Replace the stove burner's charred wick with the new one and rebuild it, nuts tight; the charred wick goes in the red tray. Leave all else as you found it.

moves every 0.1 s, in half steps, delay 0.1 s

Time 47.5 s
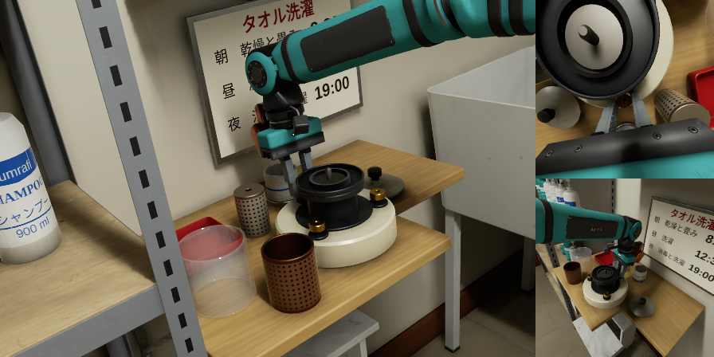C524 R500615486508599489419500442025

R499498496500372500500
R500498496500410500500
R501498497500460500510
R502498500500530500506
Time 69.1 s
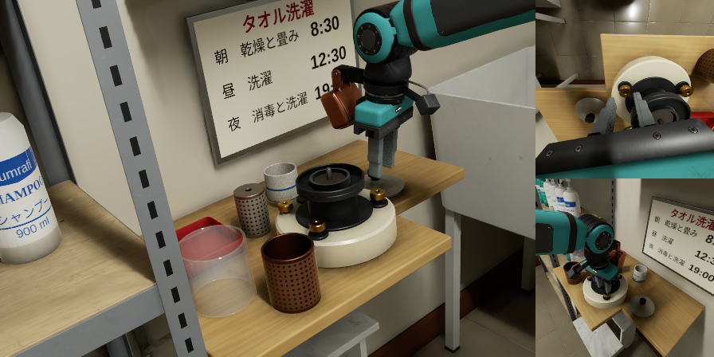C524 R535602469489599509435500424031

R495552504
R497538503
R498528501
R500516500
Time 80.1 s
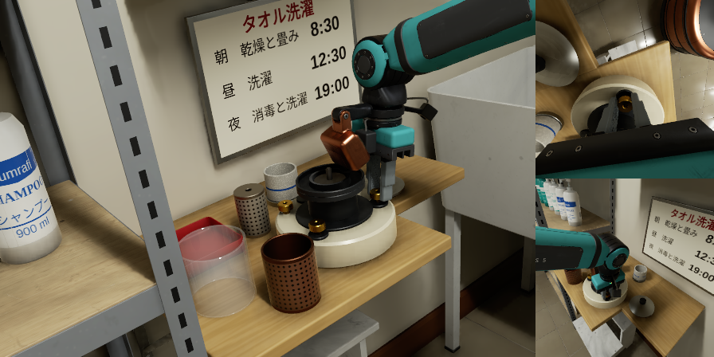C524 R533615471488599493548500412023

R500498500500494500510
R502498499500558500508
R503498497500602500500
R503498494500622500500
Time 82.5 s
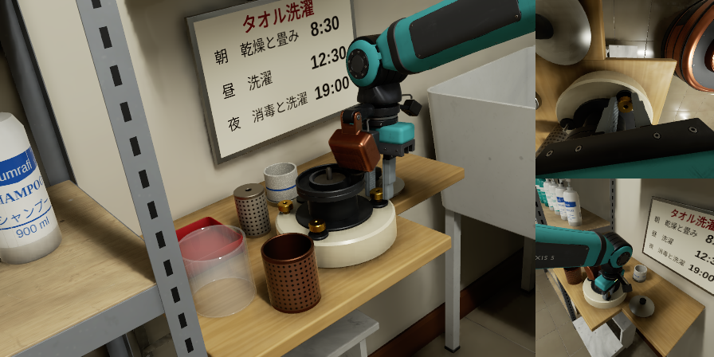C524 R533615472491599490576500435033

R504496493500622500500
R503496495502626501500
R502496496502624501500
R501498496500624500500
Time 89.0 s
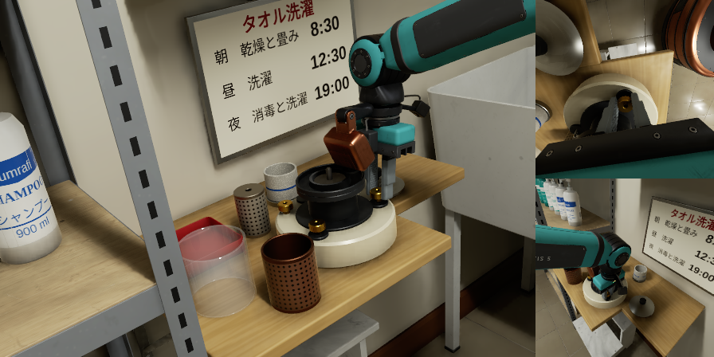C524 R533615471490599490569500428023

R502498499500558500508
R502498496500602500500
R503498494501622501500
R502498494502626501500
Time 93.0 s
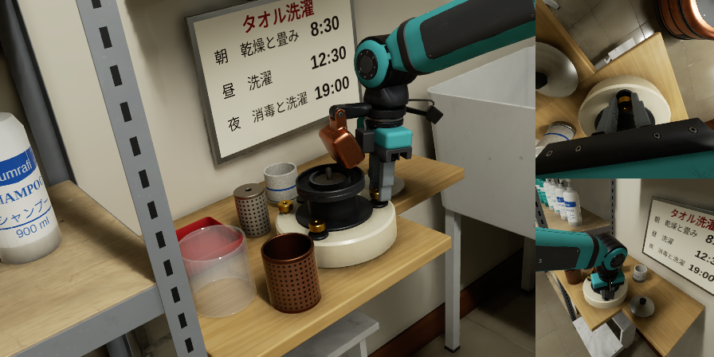C524 R533615471487599494540500408023

R499498502502434501500
R500498500500496500510
R502498499500558500508
R502498496500602500500
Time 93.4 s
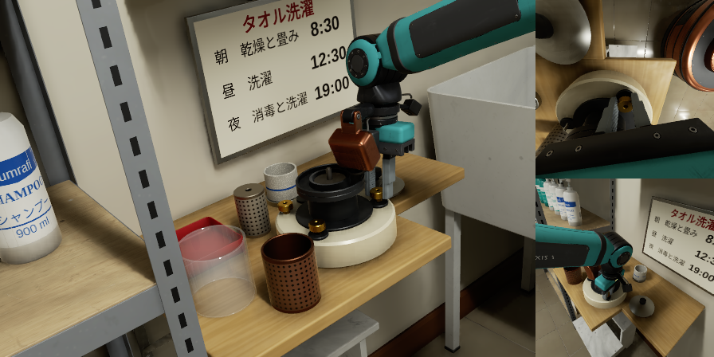C524 R533615471491599489576500435026

R503496494501622501500
R502496494502626501500
R502496494502626501500
R501498494500624500500
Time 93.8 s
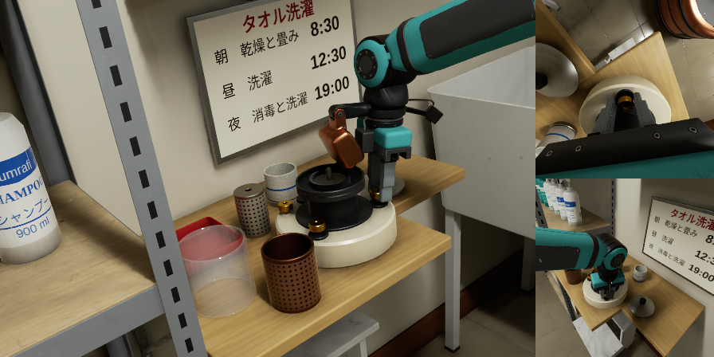C524 R533615471486599497521500402031

R500498494500622500500
R499498494500614500500
R501498496502580499500
R501498497503536501485
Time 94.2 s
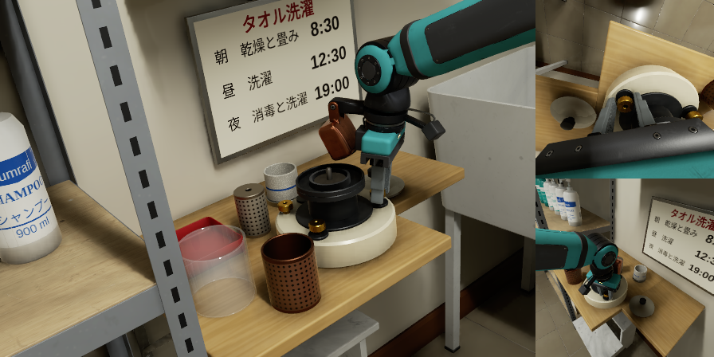C524 R533615470488599507450500413031

R503496500500474500500
R501498502500424500500
R502498503500392500500
R502498503500382500500
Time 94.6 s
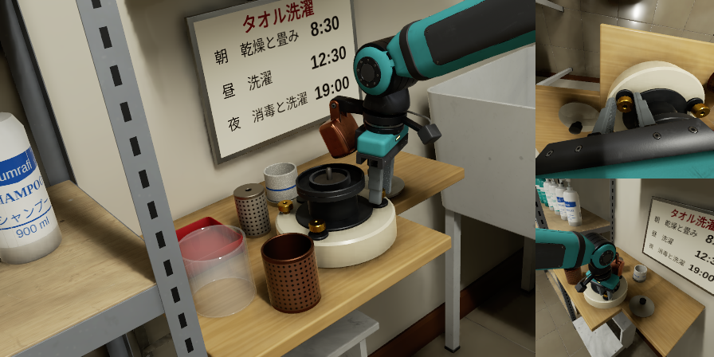C524 R533615470488599507452500413031

R501498504500378500500
R501498504500376500500
R500498504500372500500
R499498504500370500500
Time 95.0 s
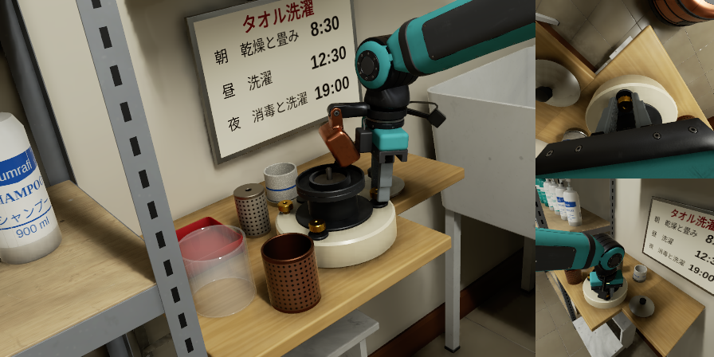C524 R533615471486599499512500401025

R499498502500392500500
R499498502500434500500
R500498500500496500510
R502498499500558500506
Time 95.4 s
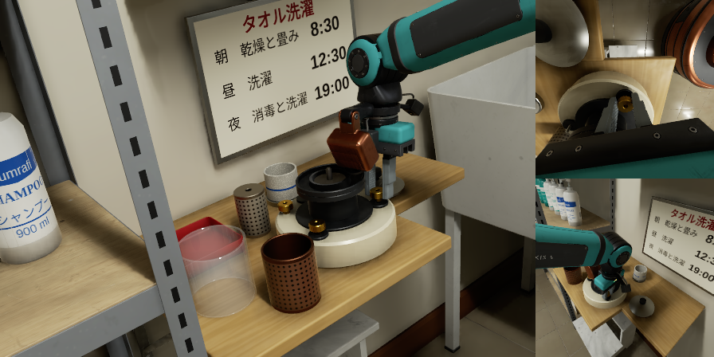C524 R533615471491599490576500435025

R503498497500602500500
R503498494500622500500
R502496494502628501500
R502496494502626501500
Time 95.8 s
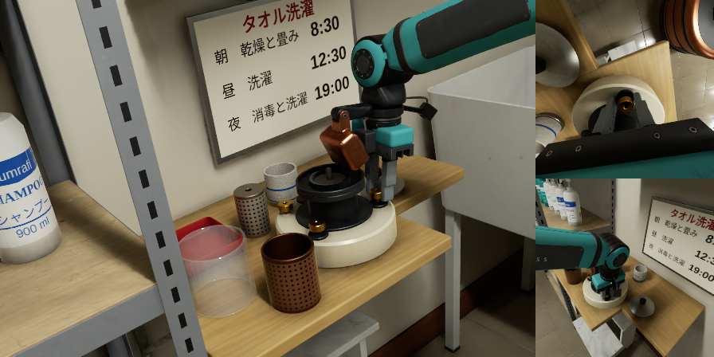C524 R533615471488599494539500408031

R501498494502624500500
R500498494500622502500
R499498494500614502500
R501498496501580502500
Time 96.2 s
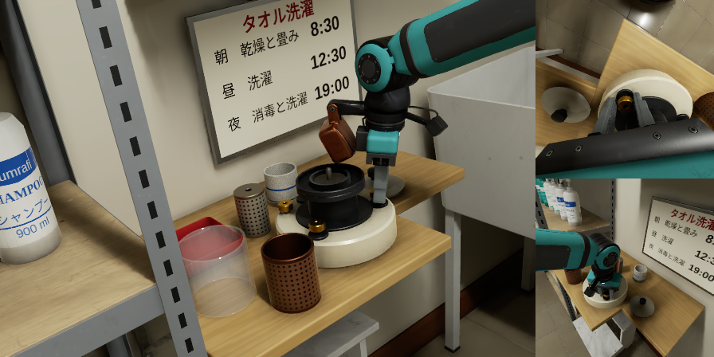C524 R533615471487599504474500403031

R501498497500542500500
hold
hold
hold
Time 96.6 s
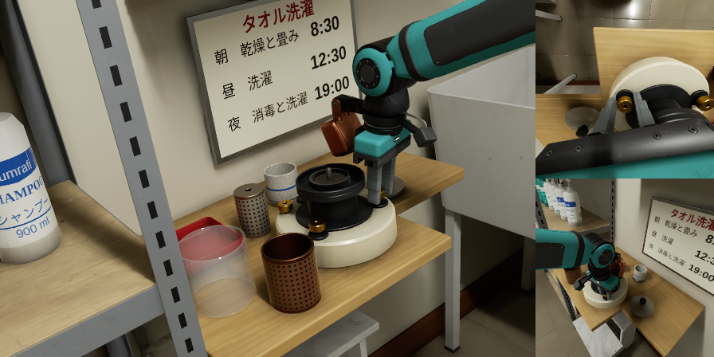C524 R533615470489599509435500424031

hold
R502496499500460500485
R501498502500420500500
R502498503500390500500
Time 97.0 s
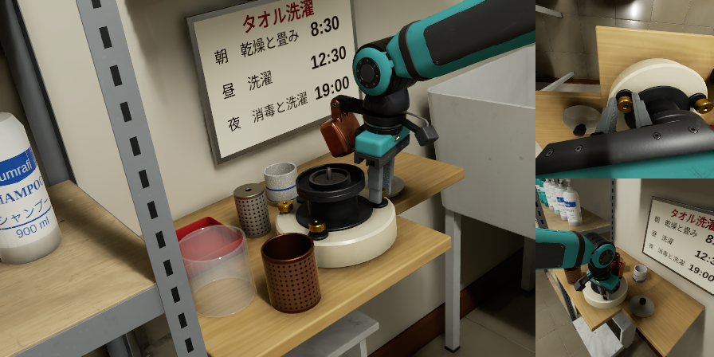C524 R533615470489599508439500421025

R502498503501380502500
R501498504501376502500
R501498504500374500500
R500498504500372500500
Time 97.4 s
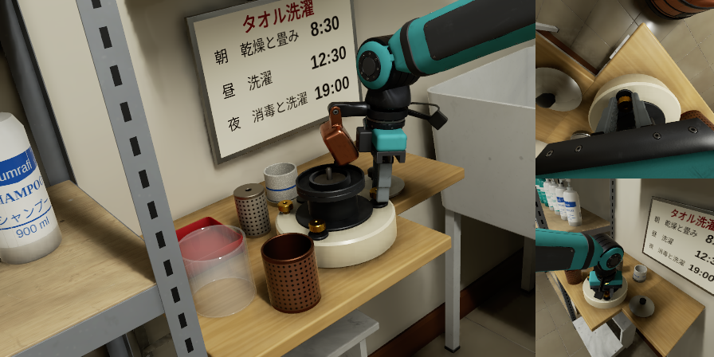C524 R533615471486599498512500401025

R500498502500370500500
R499496502500392500500
R500492500500434500500
hold
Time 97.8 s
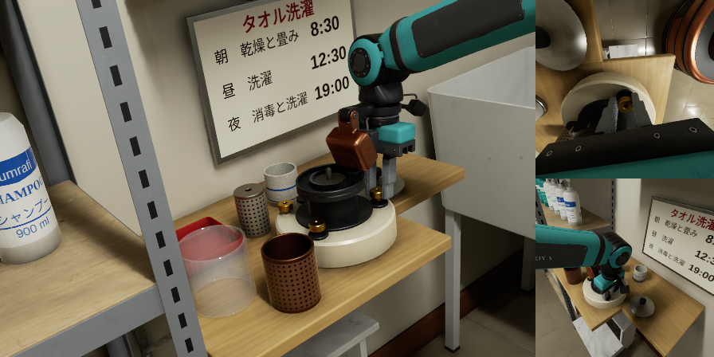C524 R533615472490599490574500432025

R500492497500492500500
hold
hold
R500498500
hold
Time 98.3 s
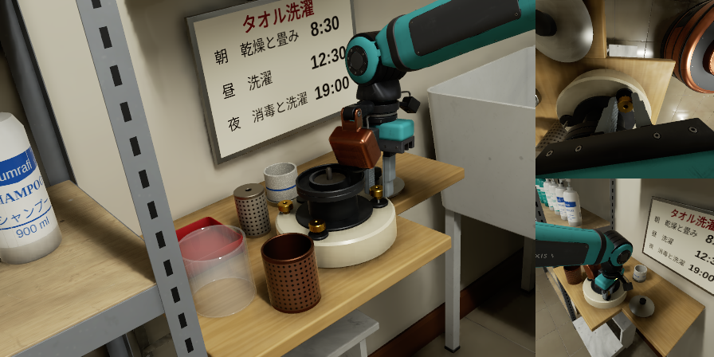C524 R533614471491599489578500438025

hold
hold
R502482499
R501470504500502500500
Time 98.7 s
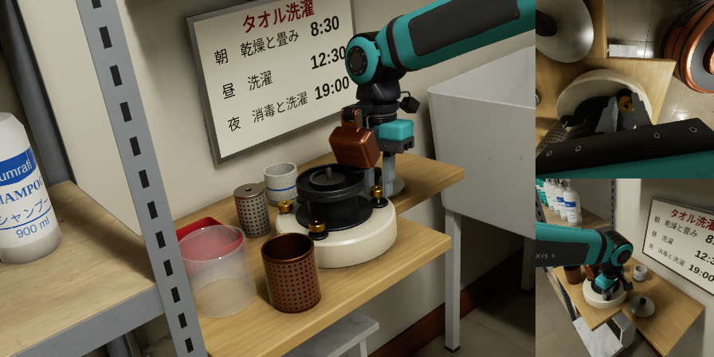C524 R533614472491599489578500438025

R495468519500508500500
R487480538500512500500
R480494555500518500500
R480504562500518500500
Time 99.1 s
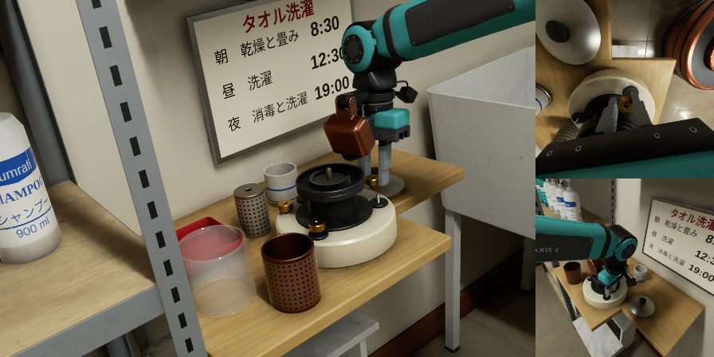C524 R532610476491599489575500434025

R485520549501516501500
R492532532501510501500
R497534514501506501500
R499528504
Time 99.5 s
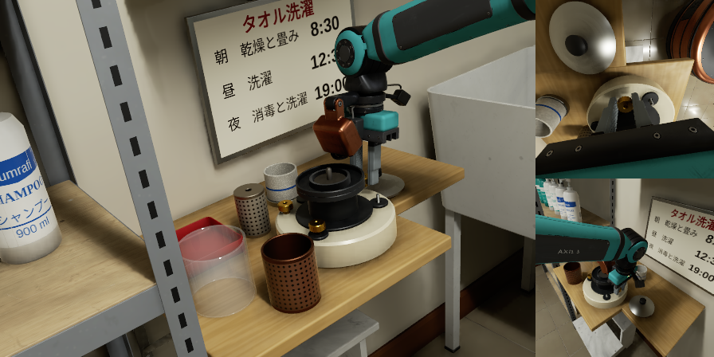C524 R529613483490599490570500428025

R500516500
R501506499500500500515
hold
hold
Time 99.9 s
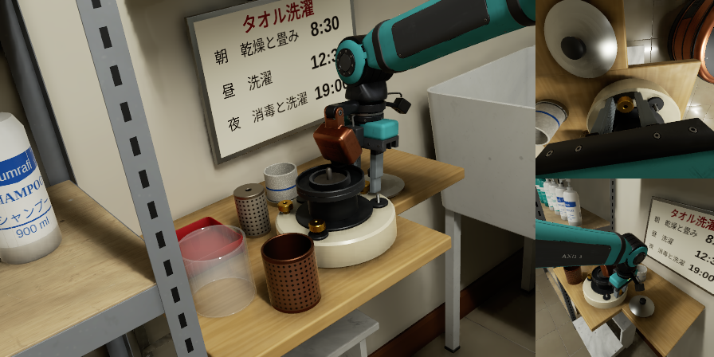C524 R529617484489599490569500427040

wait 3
R499482499
R500462497
R498432496
R495412490501502499500
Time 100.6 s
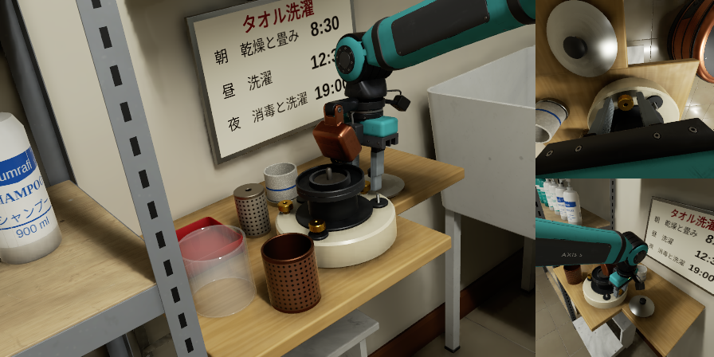C524 R529615484489599490569500427040

R485404481504506496500
R473410464505512494500
R457426444509520490500
R440444426511526488491
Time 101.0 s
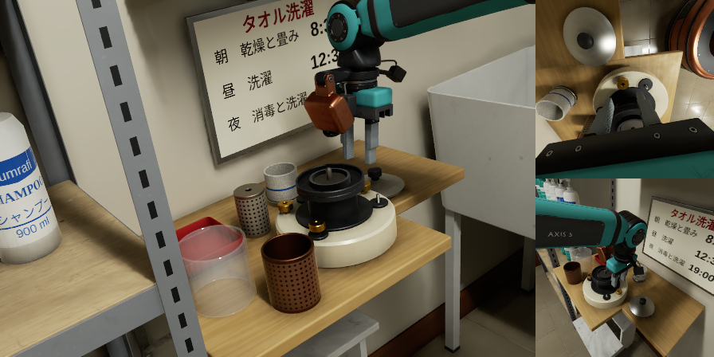C524 R527601482491599492567500426040

R431462414511530483500
R428478410511530483500
R428494407510532482500
R429508406511530483500
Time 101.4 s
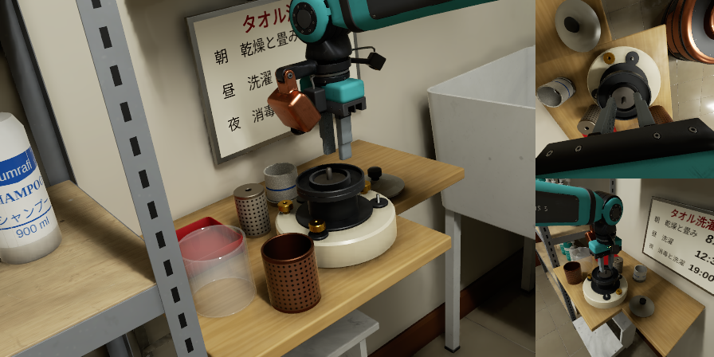C524 R515592468499600500553500415031

R436518414509528484500
R444522428507524486500
R464526449504518491500
R478526469502510494500
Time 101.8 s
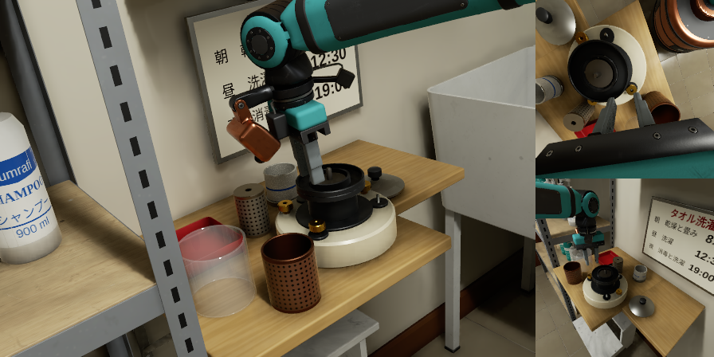C524 R505594455509600504539500408031

R492518486
hold
R503502499
hold
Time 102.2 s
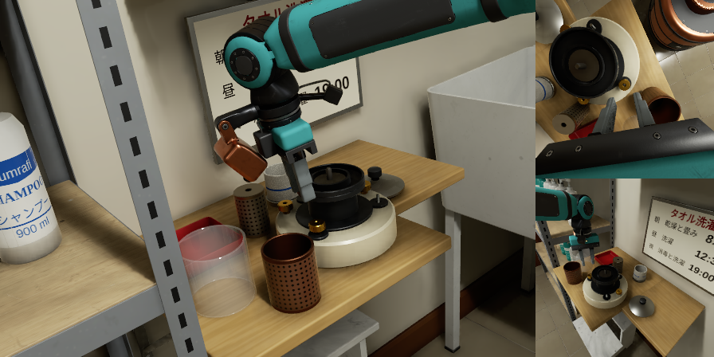C524 R501598450513599505533501406031

hold
hold
R504512499
R508530501
R510552501
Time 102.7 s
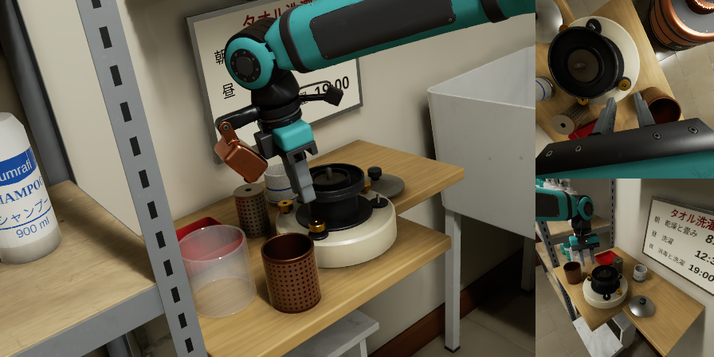C524 R501599449513599505534501406031

R511562504
R510560501
R510550501
R508538501
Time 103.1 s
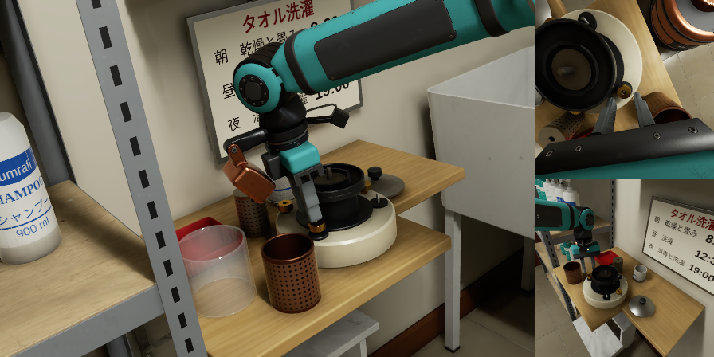C524 R502609450513599505534500406031

R506528502
R504518499
hold
hold
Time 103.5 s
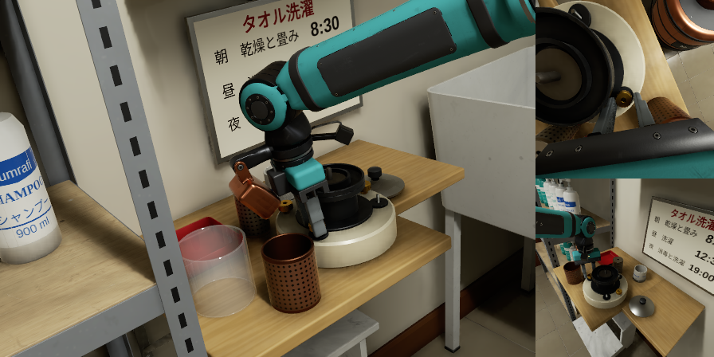C524 R503615450513599505534500406031

hold
R502498501500502500482
hold
hold
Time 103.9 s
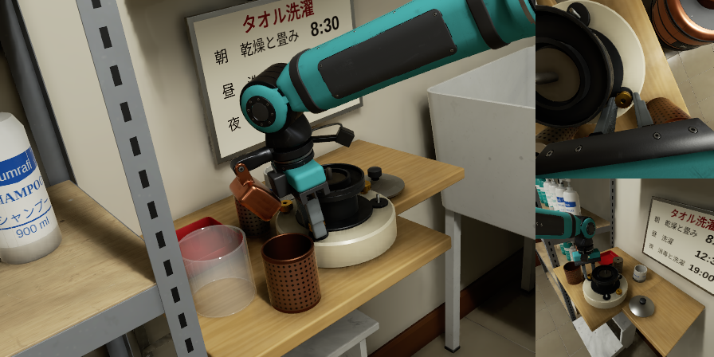C524 R503616450513599505534501406028

hold
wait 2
R503498497500454500500
R503498497500410500500
R504498495500378500500
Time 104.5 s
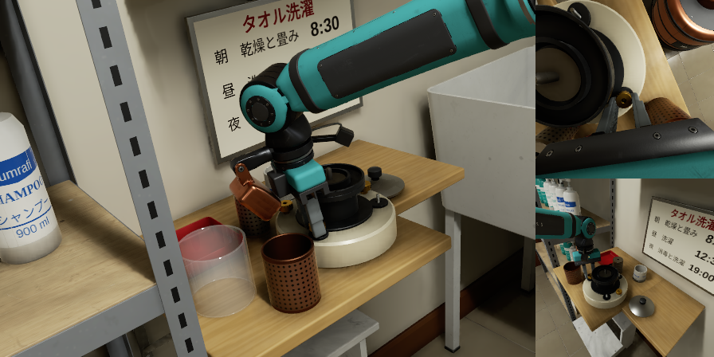C524 R503616450513599506538500408024

R505498496500370500500
R506498497500368500500
R506498498499370498500
R505498498499374498500
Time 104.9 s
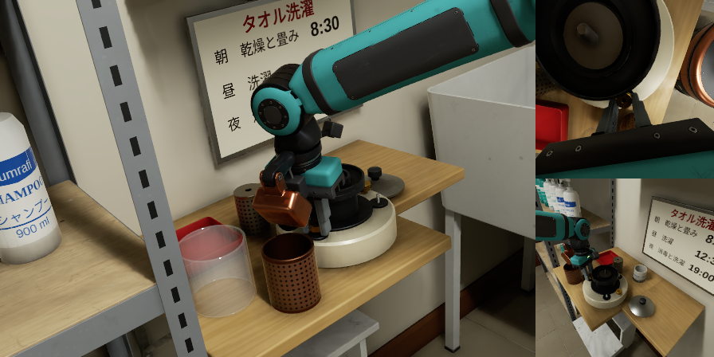C524 R504615450505599513591501458024

R506498499500378500500
R506498498500406500500
R504498499500448500510
R502498499500508500508
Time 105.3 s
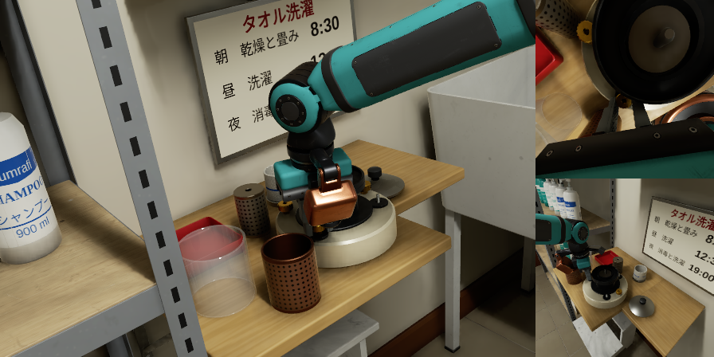C524 R504615450496599513596500528023

R501496498500564500500
R498496499500602500500
R498496500500620500500
R498498502500626500500
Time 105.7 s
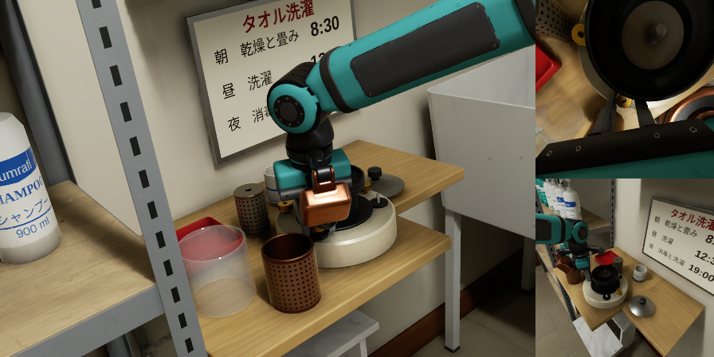C524 R504615449499599513600500505031

R498498500500630500500
R498496501500632500500
R498498501500634500500
R500498503500614500500
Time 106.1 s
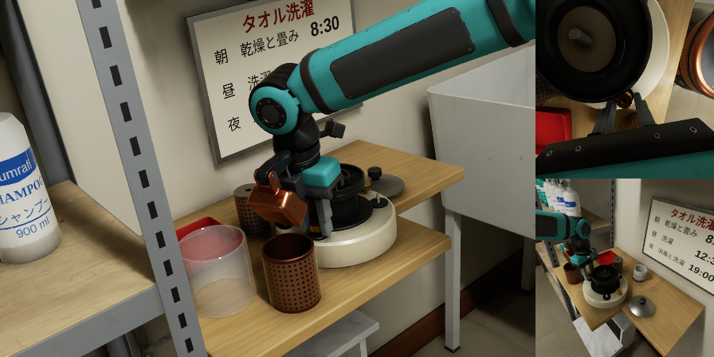C524 R504615450509599510576500434031

R500498503500572500500
R503498499500512500485
R503498497500446500500
R504496495500400500500
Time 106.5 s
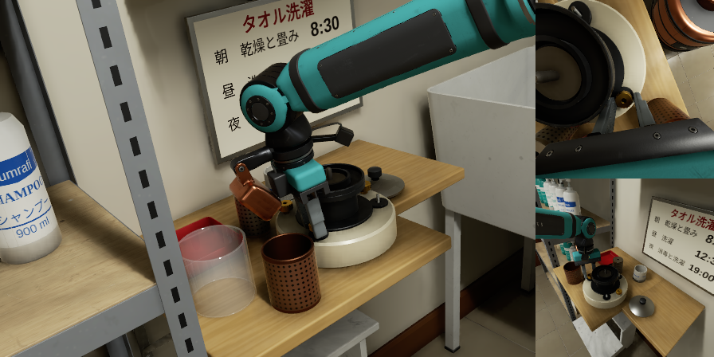C524 R503616450513599505536500407024

R504496496500374500500
R505496496500368500492
R506496497500368500500
R506496499500370500500
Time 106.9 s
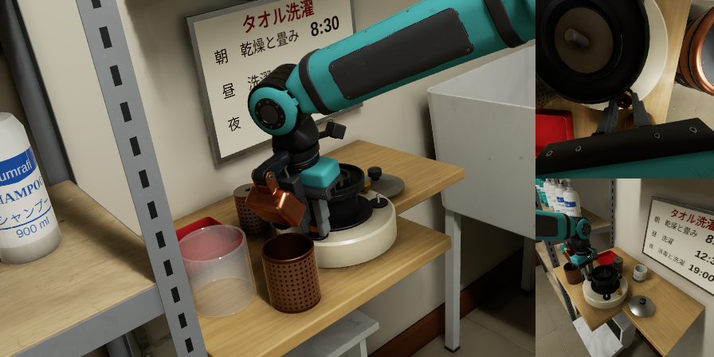C524 R504616450507599512585500448023

R506496500500374500500
R506496499500386500500
R504496500500424500500
R502496498500470500510
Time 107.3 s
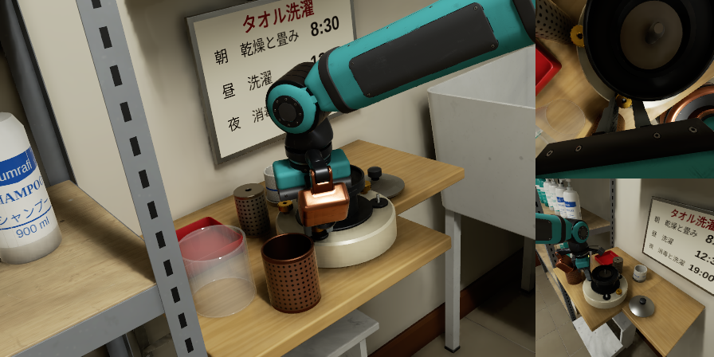C524 R504615450497599513598500520023

R501496498500532500508
R499496497500580500500
R498498499500612500500
R498498502500624500500
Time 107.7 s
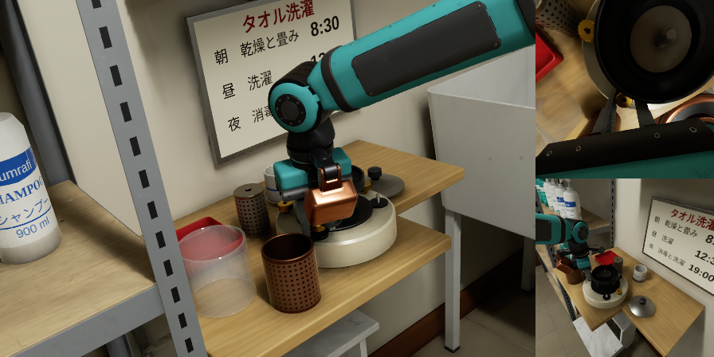C524 R504615449498599513599500516031

R498498502500628500500
R498498500502630500500
R498498501502632499500
R499498503500630500500
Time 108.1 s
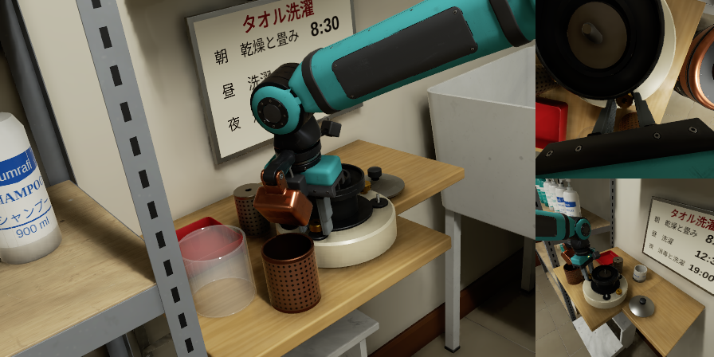C524 R503615450508599511583500444031

R500496503500598500500
R502496501500552500485
R503498497500484500500
R503498497500426500500
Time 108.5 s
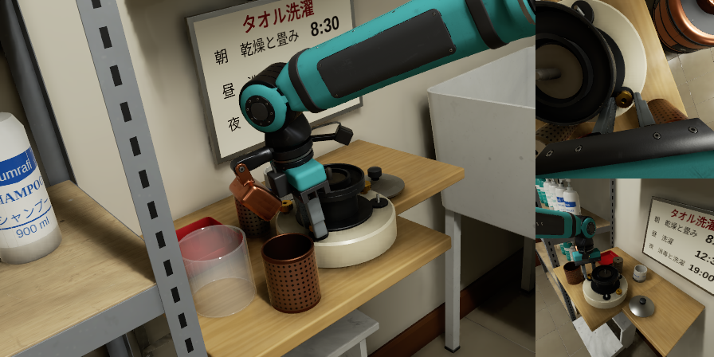C524 R503615450513599505535500406028

R504498495500386500500
R505498496500370500500
R505498497500366500492
R506498498500368500500
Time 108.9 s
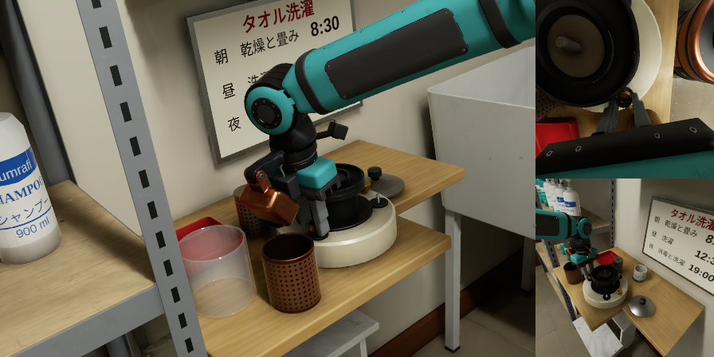C524 R503615450510599510572500430023

R506498499500372500500
R506498500500376500500
R506498500500400500500
R504498500500438500500
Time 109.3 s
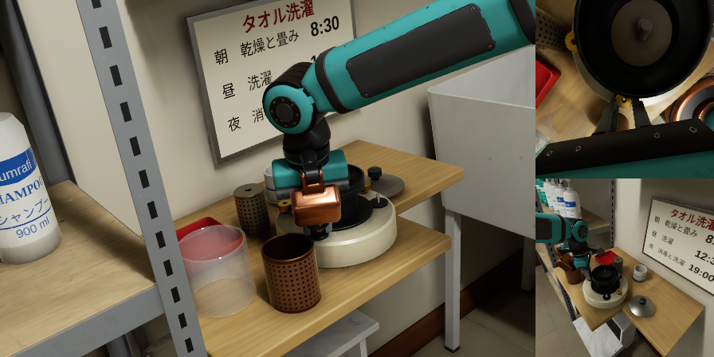C524 R504615450499599514599500510023

R502498501500496500510
R500498500500554500508
R498498499499596502500
R499496498500618500500
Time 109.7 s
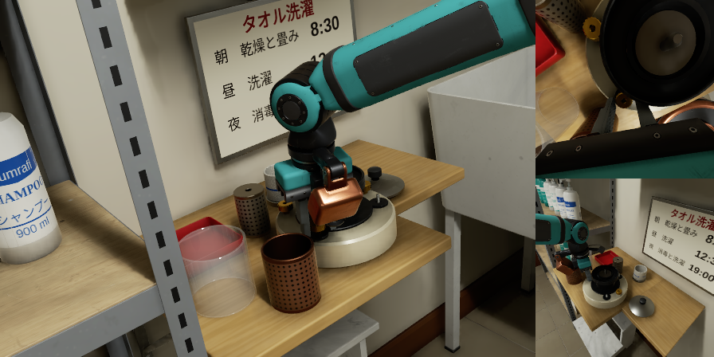C524 R504615450497599514597500525031

R498498500500626500500
R498498500500630500500
R499498502500632500500
R498496501500632500500
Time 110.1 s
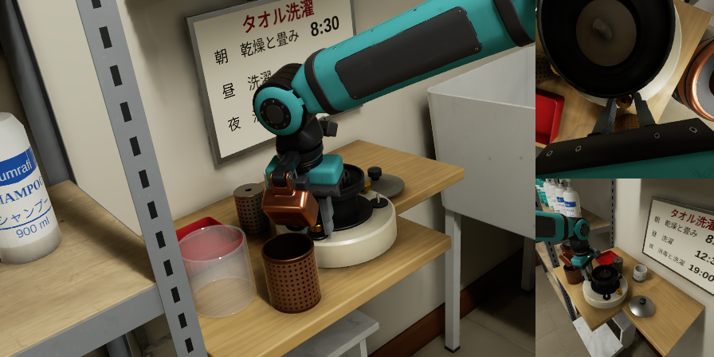C524 R504615450506599512589500454031

R500498503500620500500
R502496501500580500500
R503498499500526500485
R503498497502458501500
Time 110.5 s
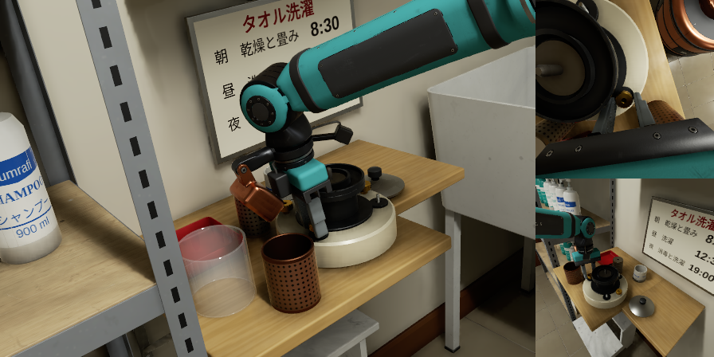C524 R503615450513599506542500409031

R503498497502408501500
R504498495500378500500
R505498496500368500492
R506498497500368500500
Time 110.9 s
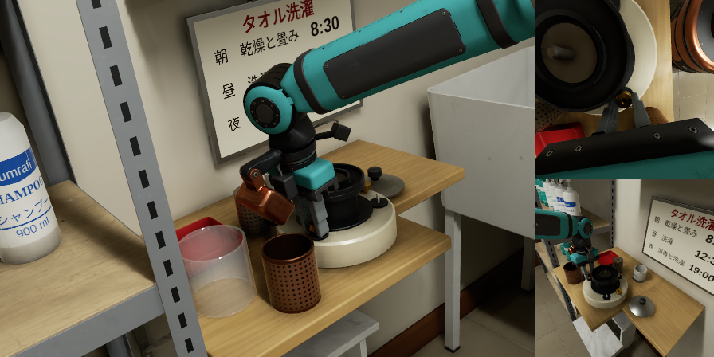C524 R503615450510599510570500429023

R506498498500370500500
R506498498500374500500
R506498499500380500500
R504498500500414500500
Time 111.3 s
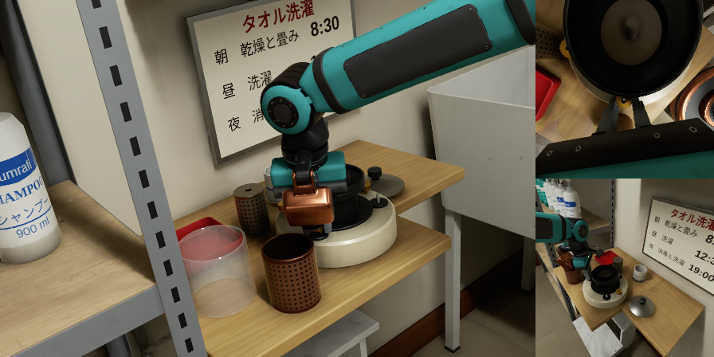C524 R504615450500599514600500499023

R504498499500458500510
R501498498500522500508
R499496497500572500500
R498496499500606500500
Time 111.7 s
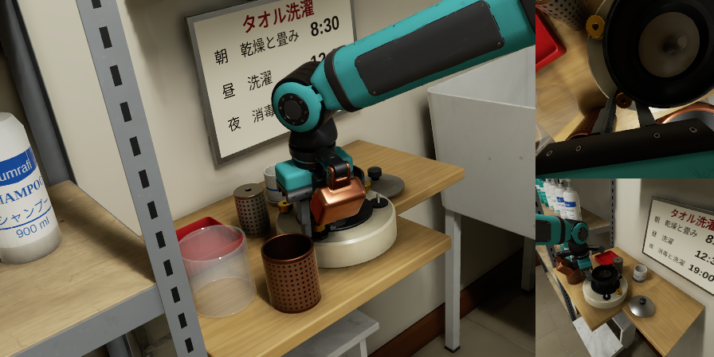C524 R504615450496599513595500531031

R498496500500622500500
R498498502500628500500
R498498502500630500500
R499498503500632500500
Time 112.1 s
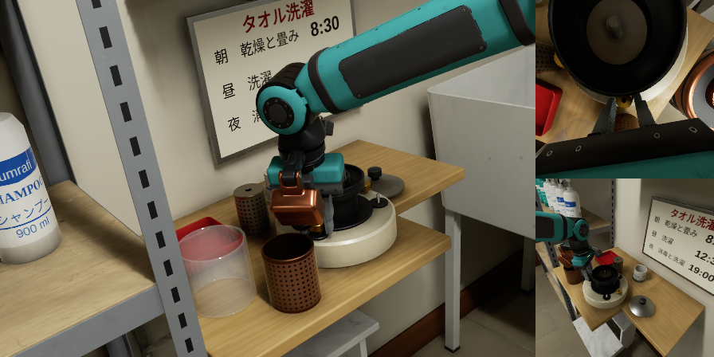C524 R504615450504599513597500474031

R499498503500634500500
R499498501500606500500
R500498500500564500500
R503498499
